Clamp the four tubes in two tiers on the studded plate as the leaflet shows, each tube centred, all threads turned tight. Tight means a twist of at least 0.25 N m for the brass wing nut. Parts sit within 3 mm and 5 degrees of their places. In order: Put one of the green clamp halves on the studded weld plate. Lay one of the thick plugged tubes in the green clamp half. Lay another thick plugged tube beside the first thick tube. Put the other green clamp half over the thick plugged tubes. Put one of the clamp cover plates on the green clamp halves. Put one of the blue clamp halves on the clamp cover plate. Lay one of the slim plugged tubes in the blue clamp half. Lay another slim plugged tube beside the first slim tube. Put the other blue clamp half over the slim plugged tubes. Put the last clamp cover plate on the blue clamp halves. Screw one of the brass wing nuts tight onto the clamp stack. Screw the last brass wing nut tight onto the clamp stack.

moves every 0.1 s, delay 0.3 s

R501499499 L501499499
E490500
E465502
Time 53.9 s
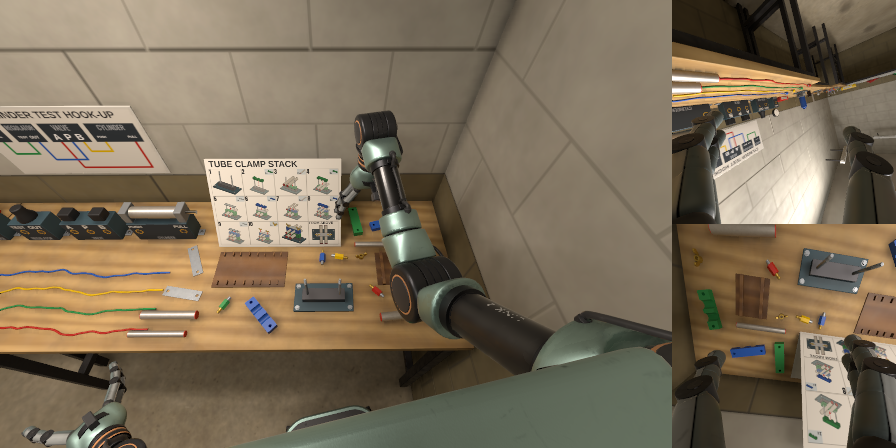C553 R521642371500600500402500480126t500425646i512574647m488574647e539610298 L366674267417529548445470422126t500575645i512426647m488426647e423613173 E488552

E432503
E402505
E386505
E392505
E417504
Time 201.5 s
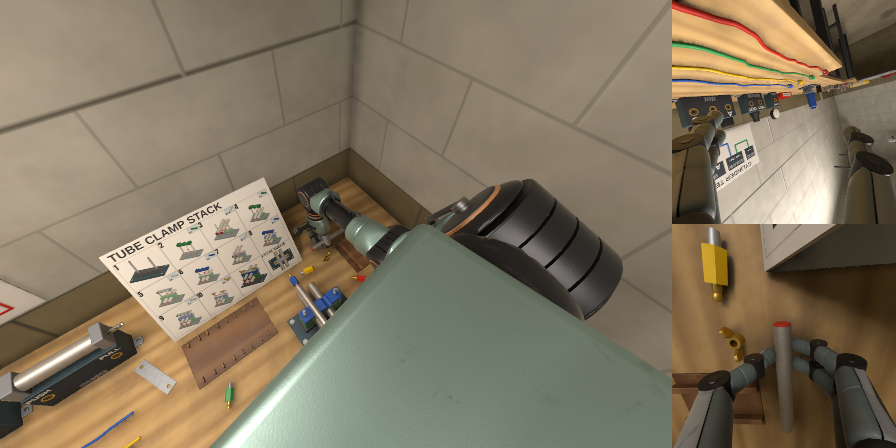C555 R489702376502600497440504580018t500482645i512517647m488517647e533622316 L370674182405529490500470405126t500575645i512426647m488426647e471612139 E453554

hold
Rt500506500i500494500m500494500
hold
hold
Rt500506497i500495498m500495498
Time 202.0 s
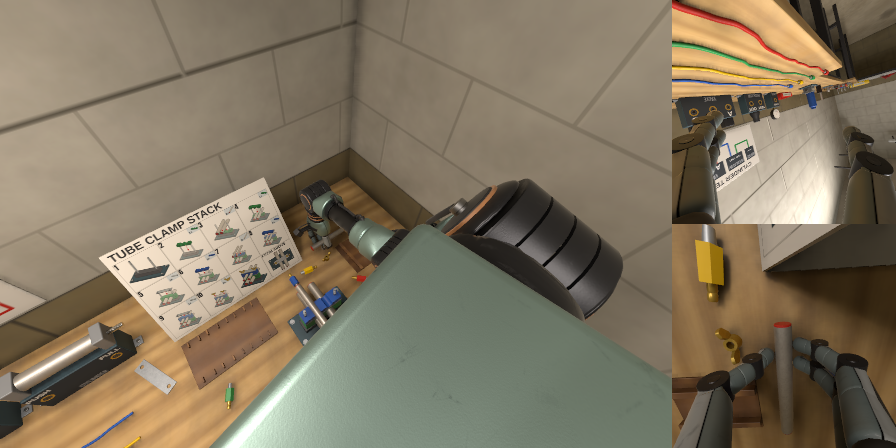C555 R489703376500600500440500580020t500480646i512518647m488518647e535623314 L370674182405529490500470405126t500575645i512426647m488426647e471612139 E453554

Rt500517492i500487494m500487494
Rt500527485i500479490m500479490
R500494499t500529484i500478489m500478489
R500484499t500529484i500477489m500477489
R501471497502503502500
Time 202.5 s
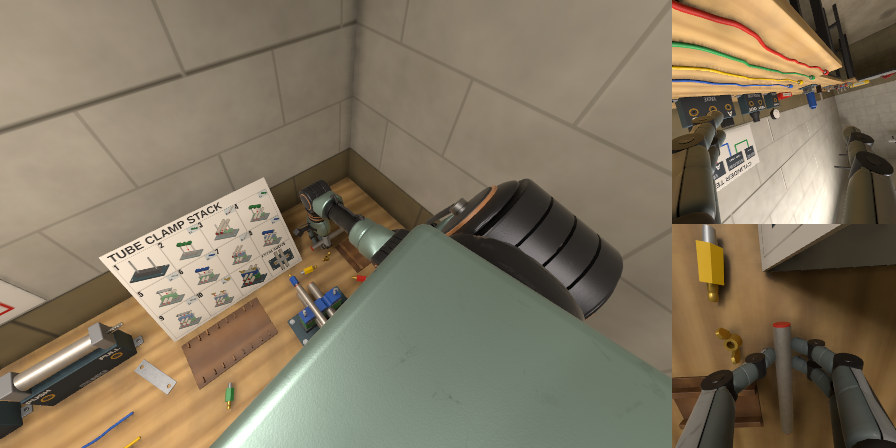C555 R489703376500600500440500580014t500483646i512515647m488515647e535623315 L370674182405529490500470405126t500575645i512426647m488426647e471612139 E453554

R502457492506508504500
R503451484509513507500
R502452478512518510500
R502453474513521513500
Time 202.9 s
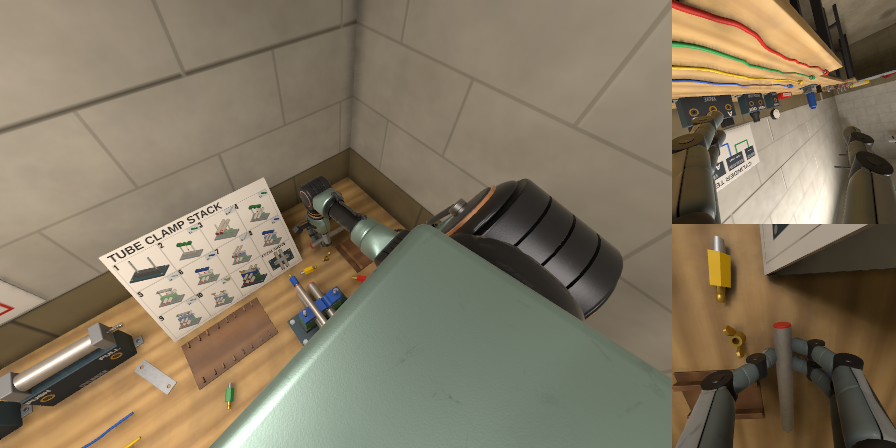C555 R489697375499600501441499580012t500485645i512514646m488514647e538623314 L370674181405529490500470405126t500575645i512426647m488426647e471612139 E453554

R501450472514523516500
R501447469513525520500
R501449468508526522500
R501455466502527524500
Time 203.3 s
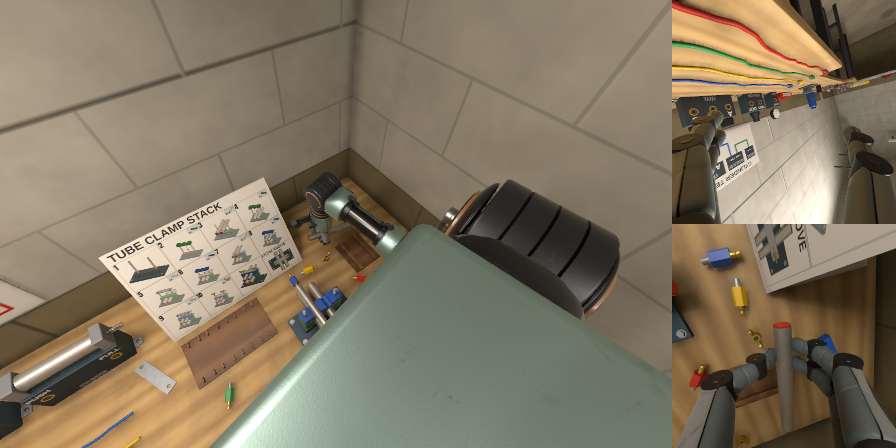C555 R489678368489598518462479590012t500485645i512514646m488514647e555625305 L370673181405529490500470405126t500575645i512426647m488426647e471612139 E453554

R501468466492526523500
R501483467482524522500
R501498471472521519500
R501509475467518515500
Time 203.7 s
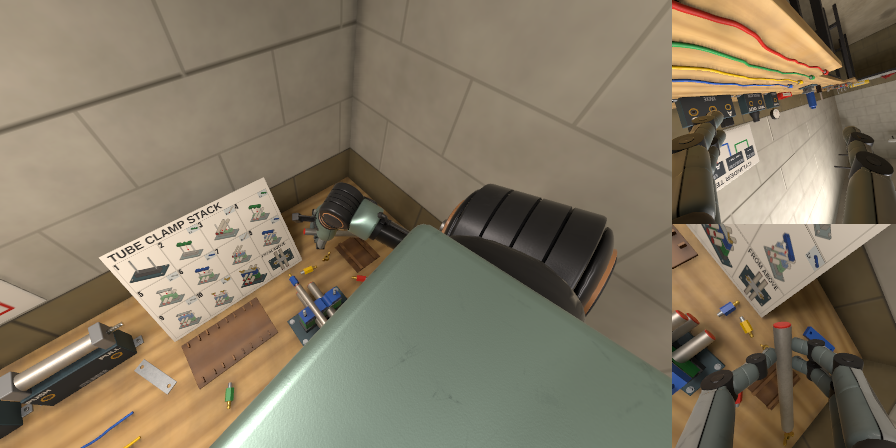C555 R489658356471588537505463593012t500485645i512514646m488514647e575620298 L370674182405529490500470405126t500575645i512426647m488426647e471612139 E453554

R501517479464515510500
R501520480463513508500
R501522481462512506500
R501522481463512504500
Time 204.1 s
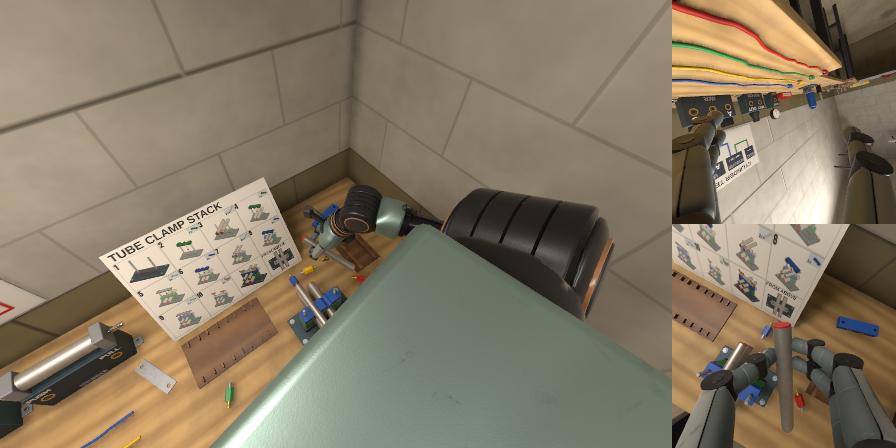C555 R489656343457588518539500592012t500485645i512514646m488514647e589606307 L369674182405529490500470405126t500575645i512426647m488426647e470612139 E453554

R500523481464511502500
R500524482467509501500
R500526486476506500500
R500526491486503500500
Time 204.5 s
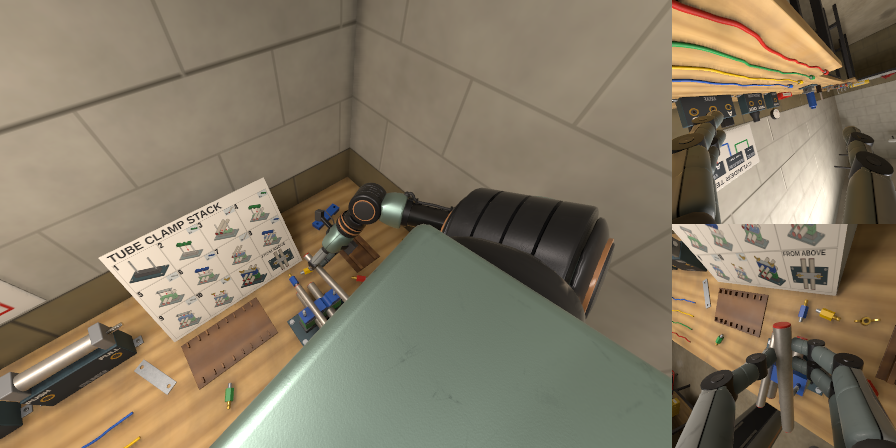C555 R489665334449584481552548570012t500485645i512514646m488514647e589605309 L370673182405529490500470405126t500575645i512426647m488426647e470612139 E453554

R500517496
hold
R500500500
hold
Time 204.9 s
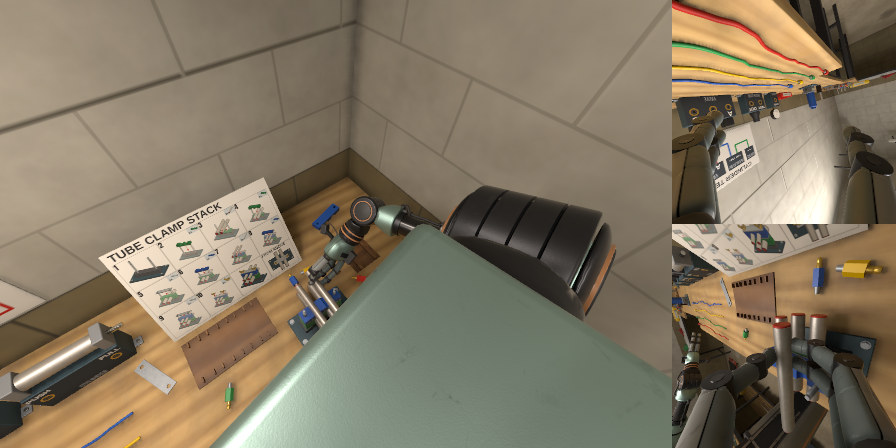C555 R489675328445572459557569545012t500485645i512514646m488514647e581614304 L370673182405529490500470405126t500575645i512426647m488426647e470612139 E453554

R500500500
R501503500499500499500
R501507500498499499500
R501511500
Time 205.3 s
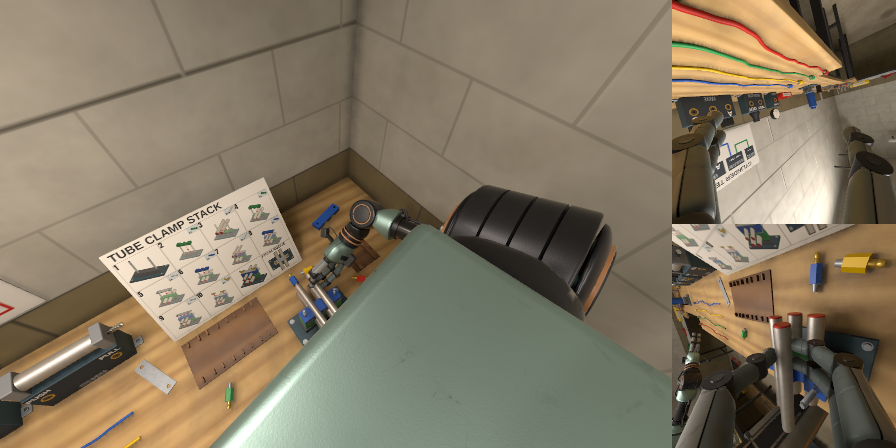C555 R489677328445572458557569544012t500485645i512514646m488514647e580615303 L370673182405529490500470405126t500575645i512426647m488426647e470612139 E453554

R501512500499499499500
R500510499
R500507499
R501503499
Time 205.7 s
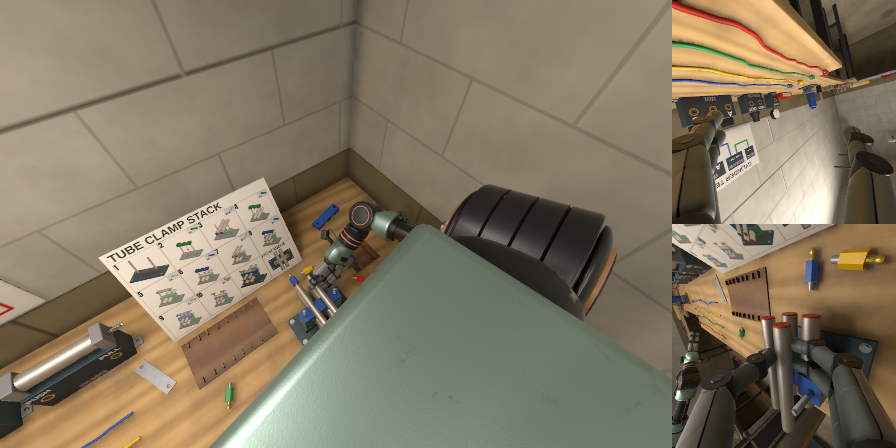C555 R489680328446572456557570543012t500485645i512514646m488514647e578617302 L370674182405529490500470405126t500575645i512426647m488426647e470612139 E453554

hold
hold
R500500500t500515494i500488496m500487495
Rt500501500i500499500m500499500
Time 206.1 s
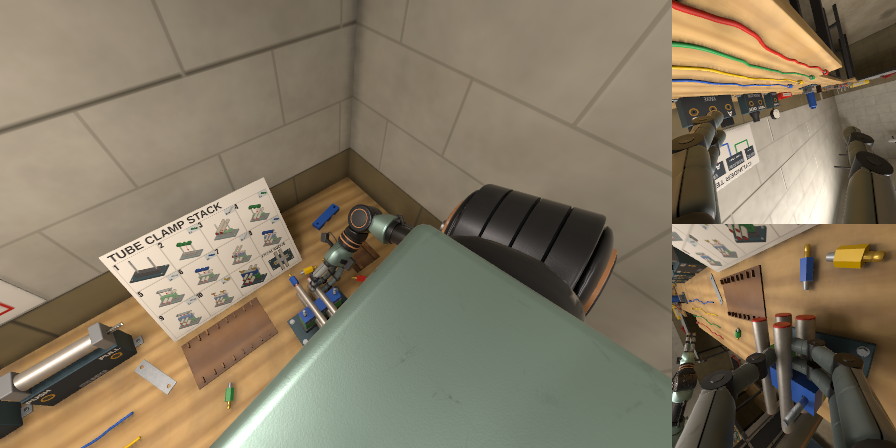C555 R489683328446572456558569543012t500485645i512514646m488514647e576619301 L370674182405529490500470405126t500575645i512426647m488426647e471612139 E453554

Rt500499500i500501500m500502500
Rt500498500i500503500m500503500
Rt500497499i500503499m500504499
Rt500495500i500506500m500506500
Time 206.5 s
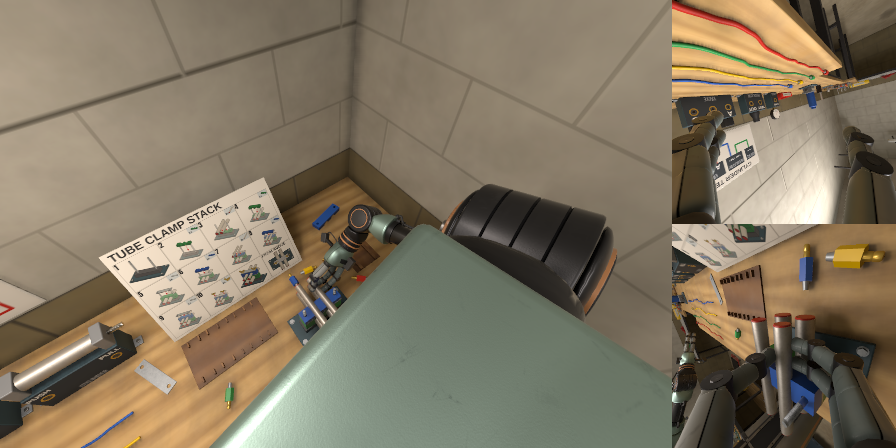C555 R489683328447572456558569543015t500483646i512515647m488515647e575619301 L370674182405529490500470405126t500575645i512426647m488426647e470612139 E453554

Rt500494500i500505500m500505500
Rt500497500
hold
hold
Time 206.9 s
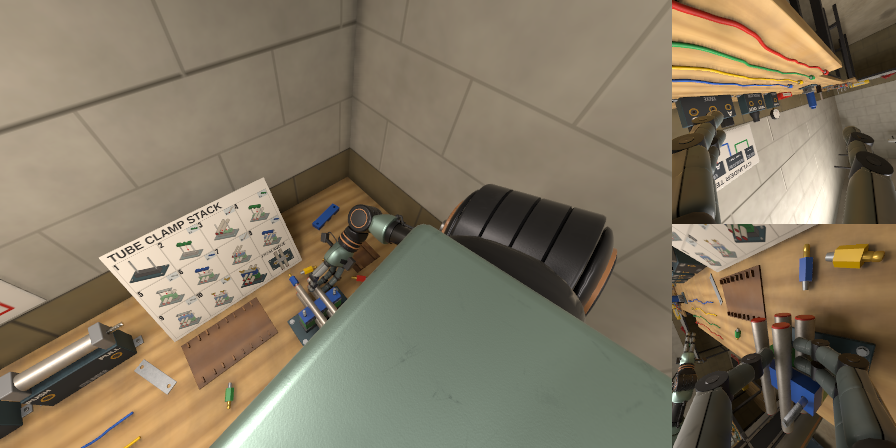C555 R489683328447572456558569543023t500479645i512519647m488520647e575619301 L370674182405529490500470405126t500575645i512426647m488426647e471612139 E453554

R504493502
R511483508
R517476516505497500500
R519476523513492501500
R517483526522486502500
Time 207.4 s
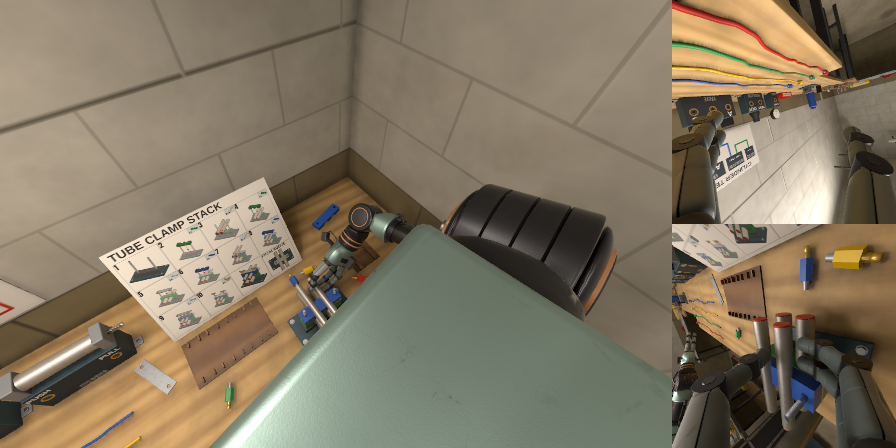C555 R490682329446572456558569543028t500477645i512522647m488522647e576618302 L370674182405529490500470405126t500575645i512426647m488426647e471612139 E453554

R515494528528483501500
R515500529530480500500
R515503530530479498500
R516503531531477496500
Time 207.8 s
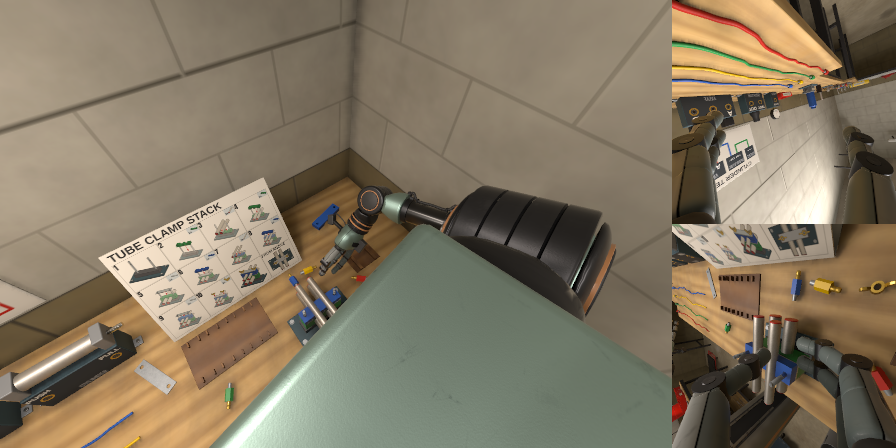C555 R497674338451580466550558565028t500477645i512522647m488522647e585607310 L369673181405529490500470405126t500575645i512426647m488426647e470612139 E453554

R515503530530477495500
R515503530528477493500
R515503530527477492500
R515504530527477490500
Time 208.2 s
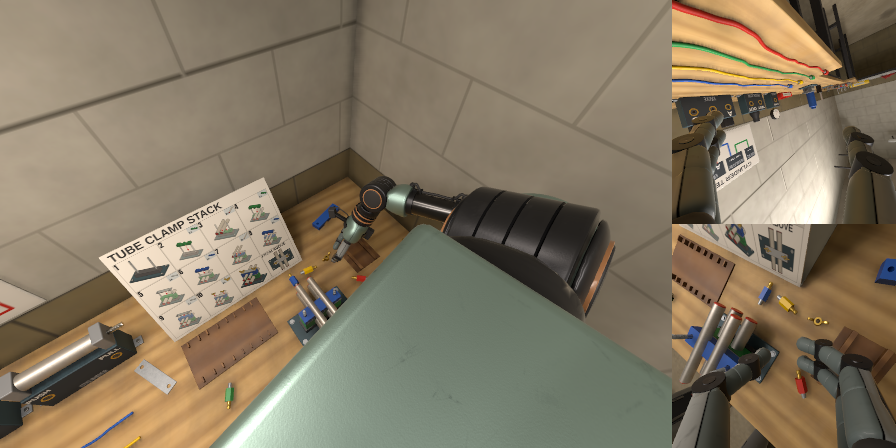C555 R504676352461592489526522594028t500477645i512522647m488522647e589601314 L370674182405529490500470405126t500575645i512426647m488426647e471612139 E453554

R515504530526477488500
R515504529525477486500
R515504530525476484500
R515504529524477483500
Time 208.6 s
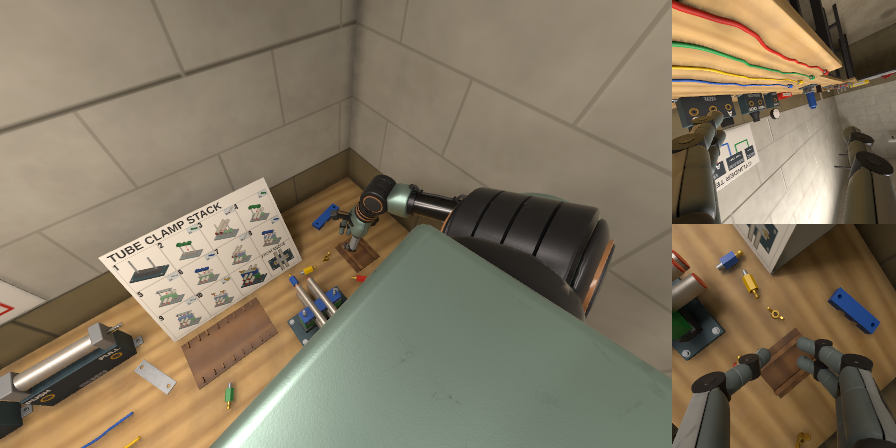C555 R510677365472595514493483598028t500477645i512522647m488522647e590600314 L370673182405529490500470405126t500575645i512426647m488426647e470612139 E453554

R514504529522479482500
R513503524518482484500
R510503519514486486500
R507501512509491491500
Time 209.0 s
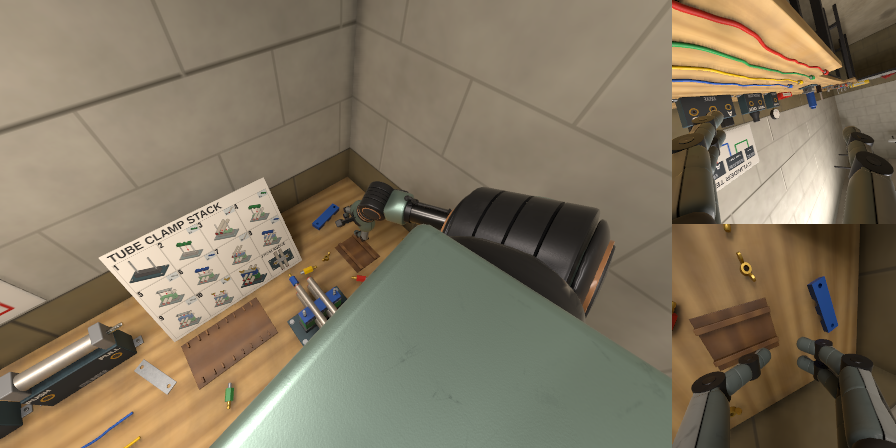C555 R517679377484591539456458580028t500477645i512522647m488522647e588604311 L370673182405529490500470405126t500575645i512426647m488426647e470612139 E453554

R503500505505496495500
hold
hold
hold
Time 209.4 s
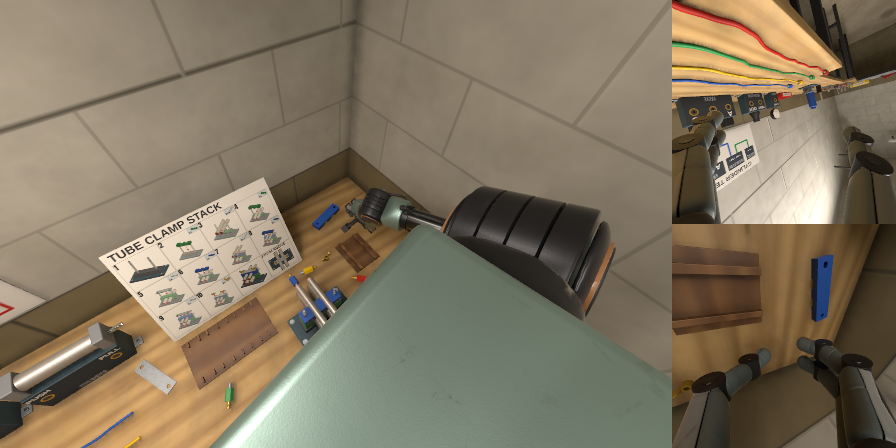C555 R520680385491585552436455563028t500477645i512522647m488522647e586609308 L370673182405529490500470405126t500575645i512426647m488426647e470612139 E453554

hold
hold
R499499500
hold
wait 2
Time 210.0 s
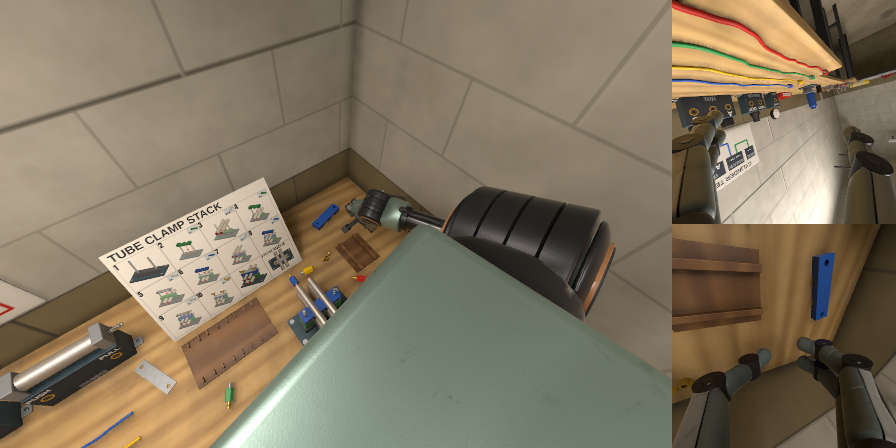C555 R520680385492585552436455562028t500477645i512522647m488522647e585609307 L370673182405529490500470405126t500575645i512426647m488426647e470612139 E453554

B500500505
B500500519
B500500538
B500500552
B500500554
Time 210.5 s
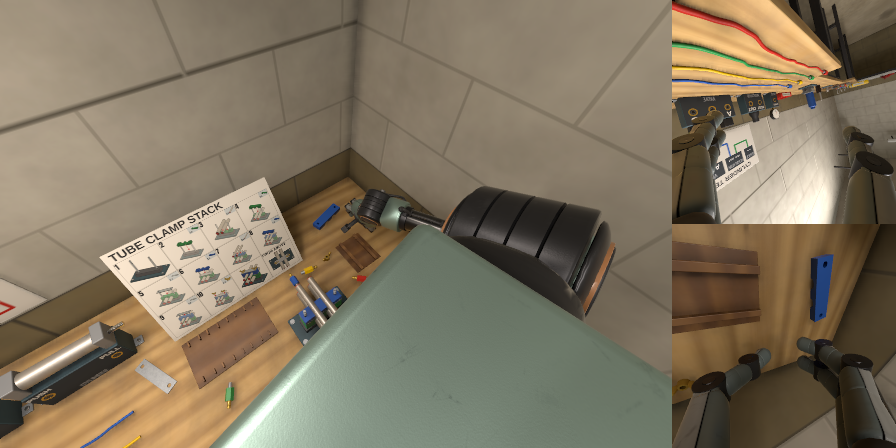C555 R520680385492585552436455562028t500477645i512522647m488522647e586609307 L369673182405529490500470405126t500575645i512426647m488426647e470612139 E453554

B500500545
B500501528
hold
hold
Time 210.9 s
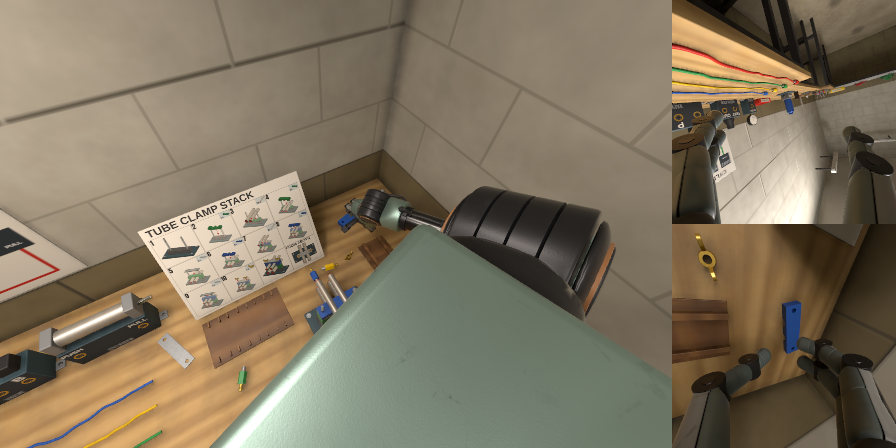C555 R520680385492585552436455562028t500477645i512522647m488522647e587609306 L370674182405529490500470405126t500575645i512426647m488426647e469612140 E453554

hold
hold
hold
hold
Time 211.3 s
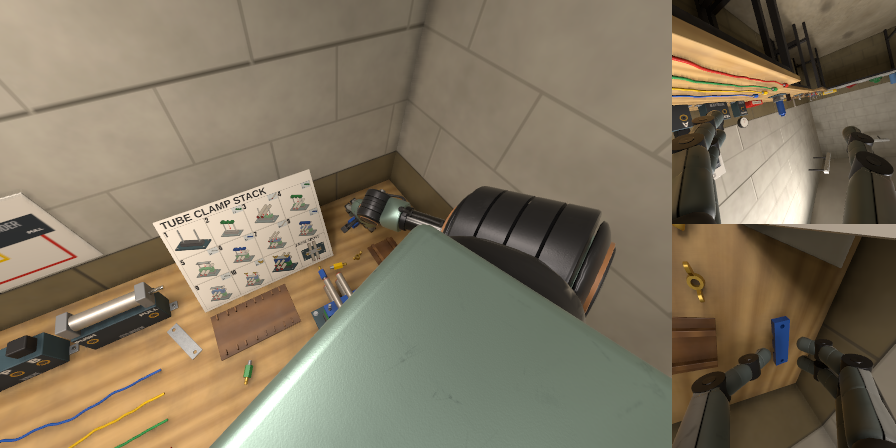C555 R520680385492585552436455562028t500477645i512522647m488522647e585609307 L370674182405529491500470405126t500575645i512426647m488426647e471612139 E453554

hold
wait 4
R499507507492500499500t500497500i500503500m500503500
R498515514484500497500t500491500i500510500m500510500
R496520520478500496500t500491500m500509500
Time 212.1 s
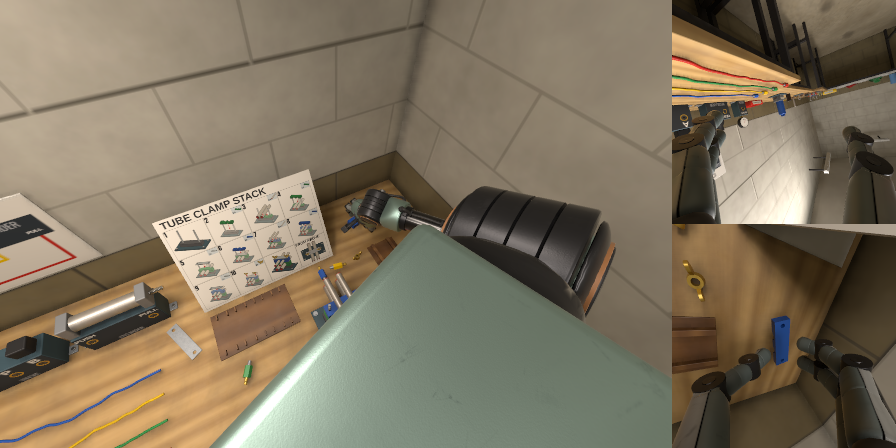C555 R520680385492585552436455562028t500477645i512522647m488522647e585609307 L370673182405529490500470405126t500575645i512426647m488426647e470612139 E453554

R495522521477500496500
R495522520477500497500
R496520515481500497500
R497519513484500497500
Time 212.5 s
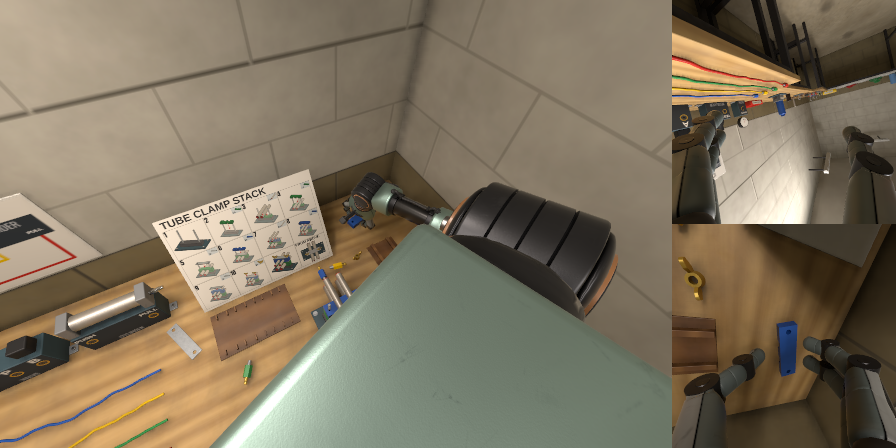C555 R519687391495595532434473570044t500469645i512530647m488530647e576612313 L369673182405529490500470405126t500575645i512426647m488426647e470612139 E453554

R498519510486500497500
R499518506491500498500
R500517501496500499500
R502512499
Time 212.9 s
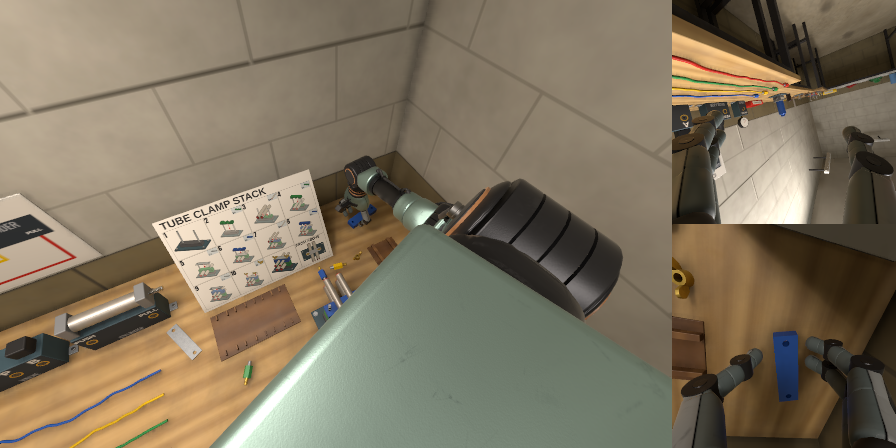C555 R518696396499600506434495575047t500468645i512532647m488531647e555615324 L370673181405529490500470405126t500575645i512426647m488426647e471612139 E453554

hold
hold
hold
hold
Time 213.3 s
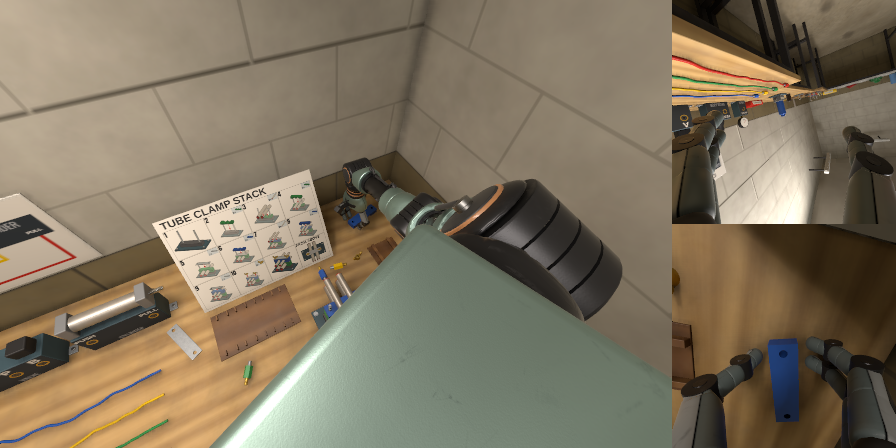C555 R518702397500600500434500575047t500468645i512532647m488531647e544612329 L370674181405529490500470405126t500575645i512426647m488426647e471612139 E453554

hold
Rt500505500i500494500m500494500
hold
hold
Rt500505500i500494500m500494500
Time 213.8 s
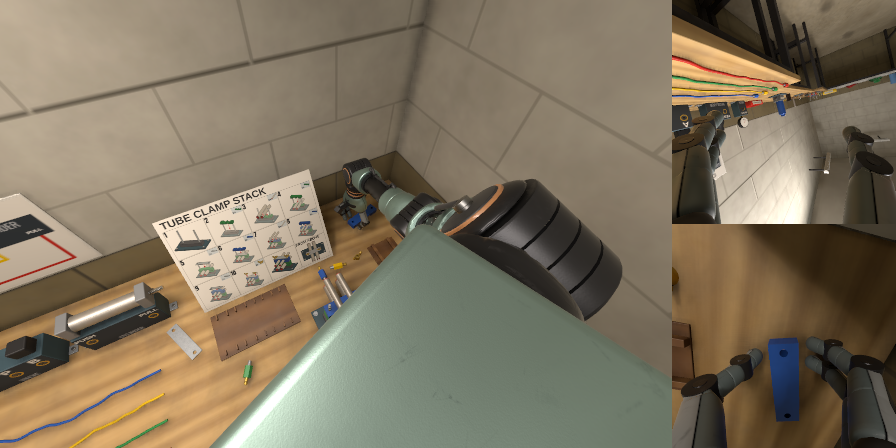C555 R518702398500600500434500575047t500468645i512532647m488531647e544613329 L370674181405529490500470405126t500575645i512426647m488426647e471612139 E453554

Rt500505500i500494500m500494500
Rt500505500i500494500m500494500
Rt500505500i500494500m500494500
Rt500503499i500497499m500497499
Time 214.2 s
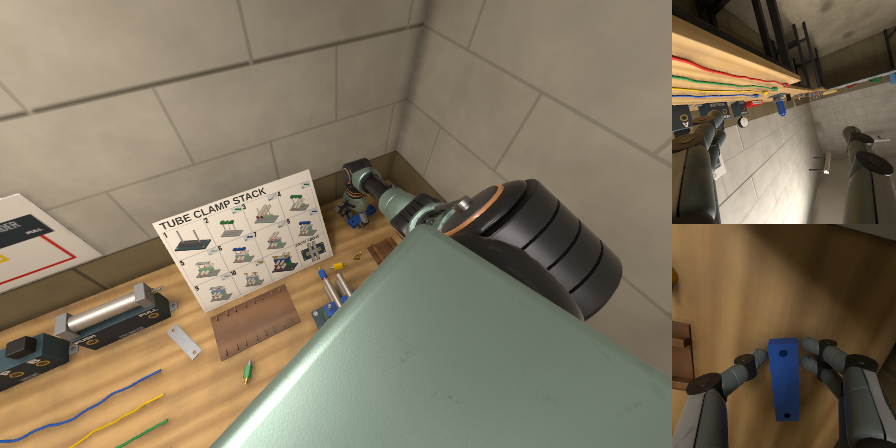C555 R518702398500600500434500575035t500473645i512526647m488525647e544613329 L370674181405529490500470405126t500575645i512426647m488426647e471612139 E453554

Rt500512496i500491497m500491497
Rt500521492i500485494m500484494
R501495499t500524490i500482493m500481493
R500487499t500524490i500481493m500481493
R500478497502500501500
R499473490505501502500
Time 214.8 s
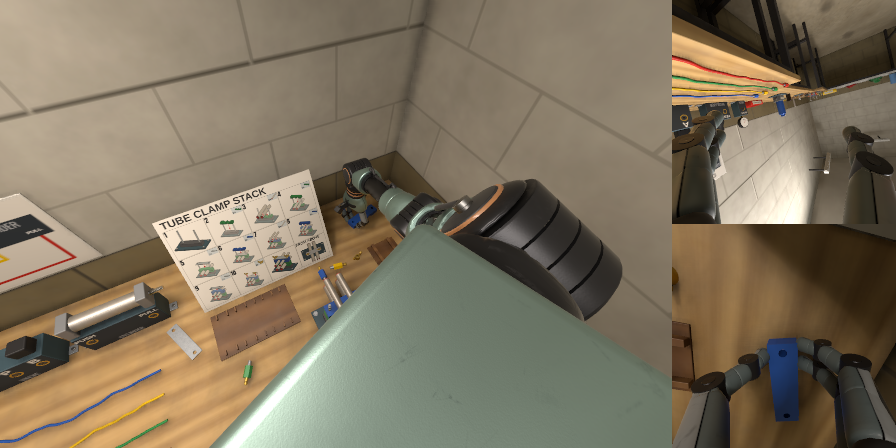C555 R518702398500600500434500575027t500477645i512521647m488521647e544613329 L370674181405529490500470405126t500575645i512426647m488426647e471612139 E453554

R498472484507501503500
R496474477511502504500
R494478472514502506500
R493481466516503507500
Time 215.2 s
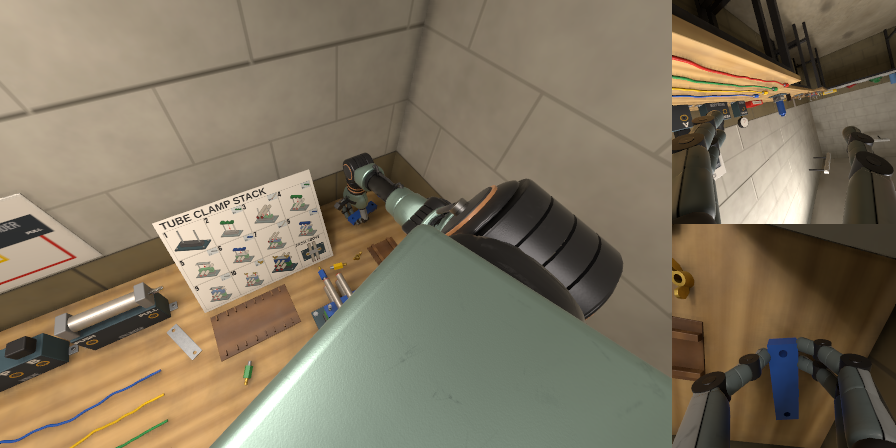C555 R518695396499600503434497575026t500477645i512520646m488521647e552614326 L370674181405529490500470405126t500575645i512426647m488426647e471612139 E453554

R491481464517503508500
R489478456520503509500
R486475448522504510500
R485474443517504510500
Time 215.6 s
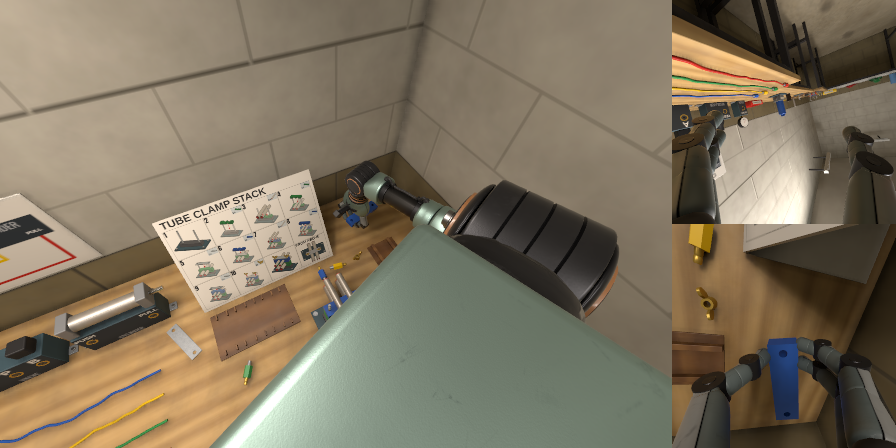C555 R515686386493597522437479575026t500477645i512520646m488521647e572614316 L370673181405529490500470405126t500575645i512426647m488426647e470612139 E453554

R484476442510504508500
R484479443501505504500
R483483443492506500500
R483487444482505496500
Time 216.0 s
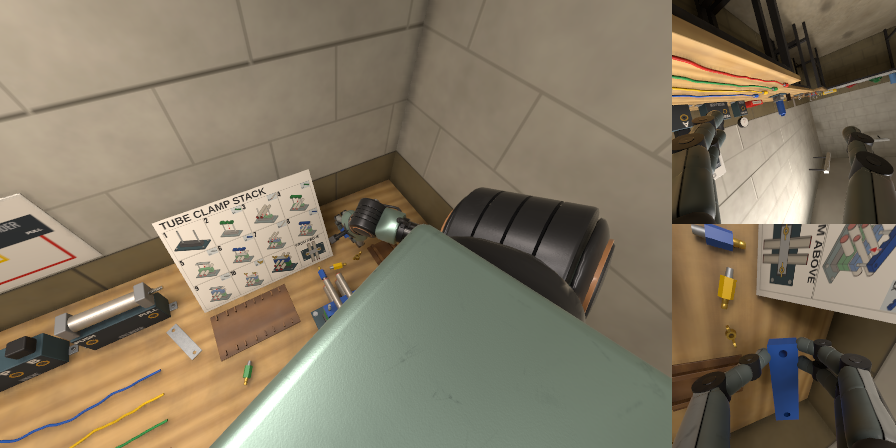C555 R510676367483586548446452568026t500477645i512520646m488520647e586612299 L369673182405529490500470405126t500575645i512426647m488426647e470612139 E453554

R482490445475505493500
R483492449472504491500
R485494455473504491500
R488496464477503492500
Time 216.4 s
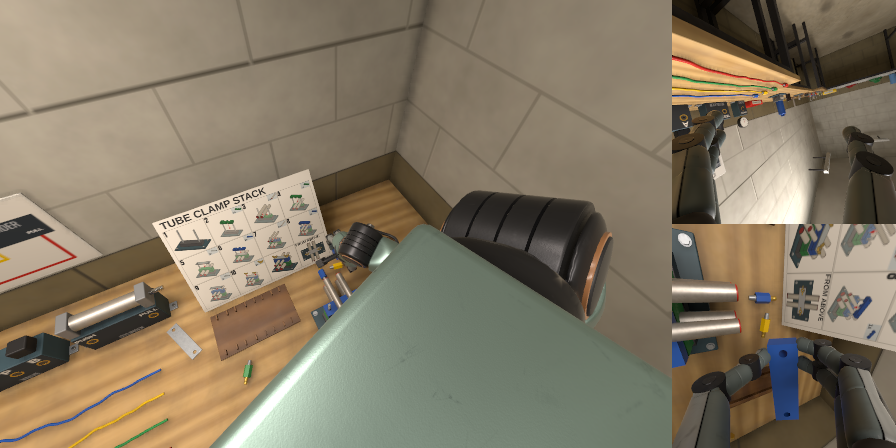C555 R503669345485590542452457576026t500477645i512520646m488520647e580620279 L369674182405529490500470405126t500575645i512426647m488426647e470612140 E453554

R491497474483502494500
R496498485490501497500
hold
R501500500
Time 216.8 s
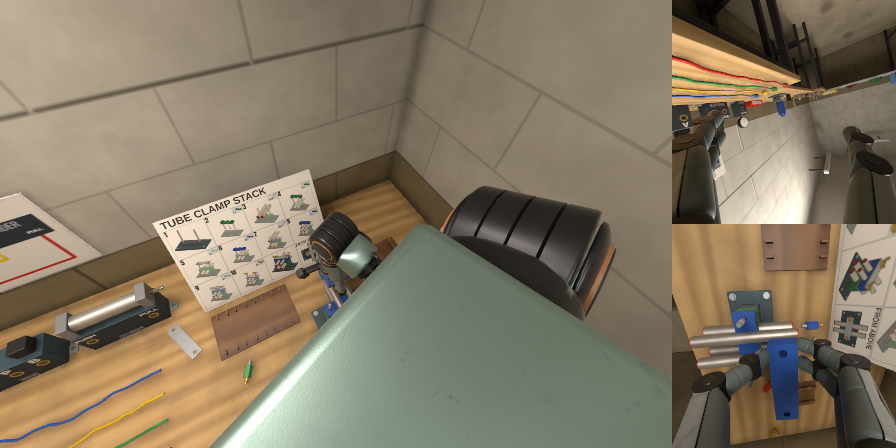C555 R498667325497600509454491588026t500477645i512520646m488520647e560629273 L370674182405529490500470405126t500575645i512426647m488426647e471612139 E453554

hold
R500500499
R501501493501500499500
R503503487
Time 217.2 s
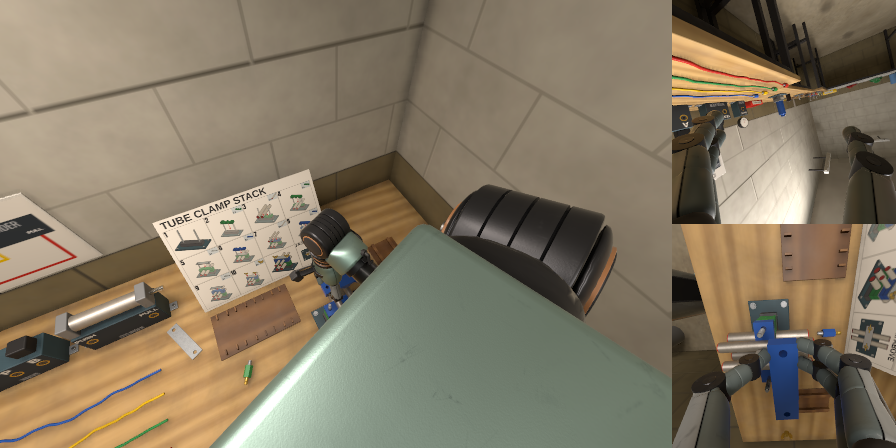C555 R497667321500600500455500589026t500477645i512520646m488521647e556630273 L370674182405529490500470405126t500575645i512426647m488426647e471612139 E453554

R504504482502500498500
R504505481502500498500
R503507486
R502507493
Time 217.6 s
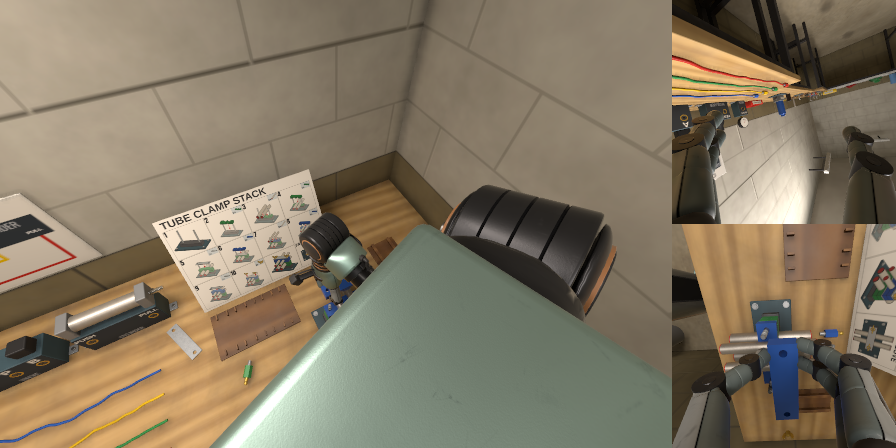C555 R497667318501600500455500589026t500477645i512520646m488521647e554630267 L370674182405529490500470405126t500575645i512426647m488426647e471612139 E453554

R501505499
R501502501501500500500
hold
R500499500500500500500
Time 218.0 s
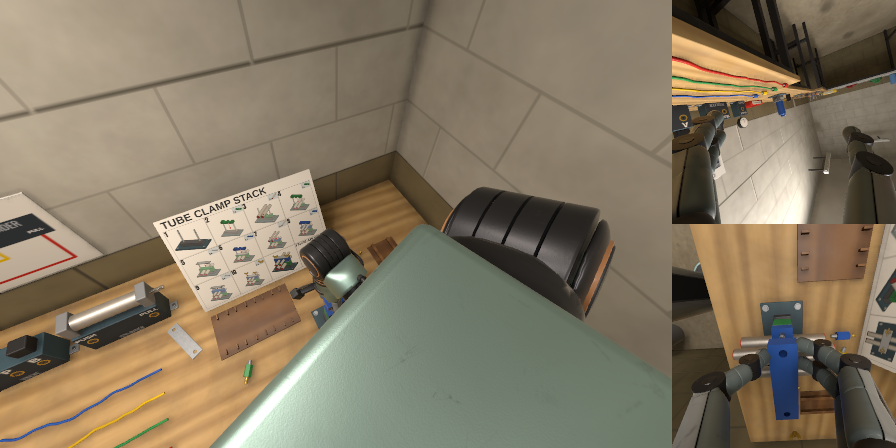C554 R498670313503600502455499589026t500477645i512520646m488521647e551628257 L370674182405529490500470405126t500575645i512426647m488426647e471612140 E453554

hold
hold
R501500500
R501501500
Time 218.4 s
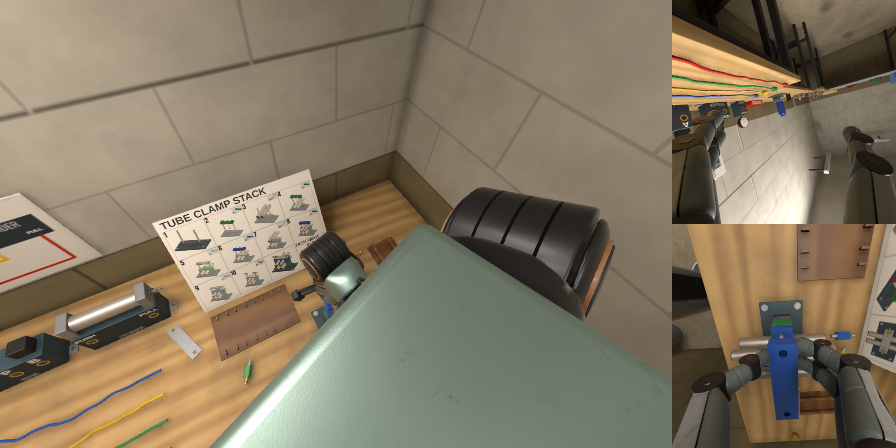C555 R498671313503600503455499589026t500477645i512520646m488521647e551628255 L370674182405529490500470405126t500575645i512426647m488426647e471612139 E453554

R501502500
R501503499
R501504500
R500503500
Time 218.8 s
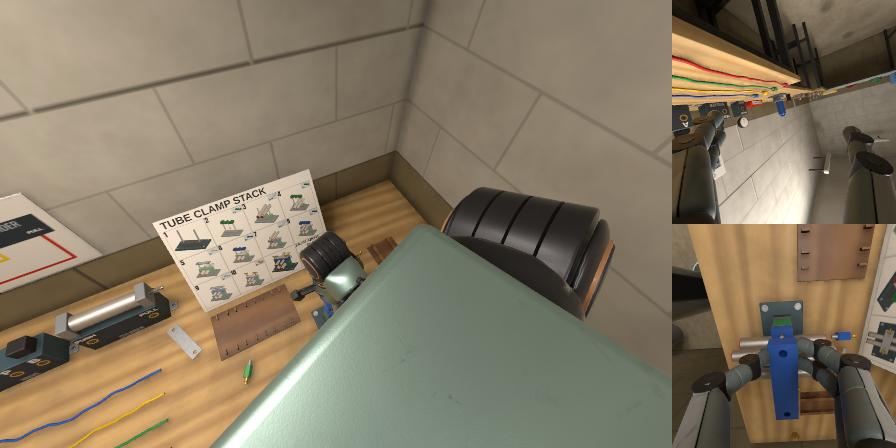C555 R498671313503600503455499589026t500477645i512520646m488521647e551628256 L370674182405529490500470405126t500575645i512426647m488426647e471612139 E453554

hold
hold
R501500500
hold
